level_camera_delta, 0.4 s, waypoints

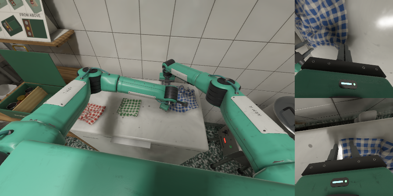R 149 641 638, 3 99 14, 99 -2 -10, 38. L 122 604 411, 5 94 34, -51 31 -80, 2. Base. Head 9 52. Camera 655, 0 79 62, 100 0 0

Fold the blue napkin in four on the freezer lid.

R500502500500500501497 L500500500500500500501 B500500500
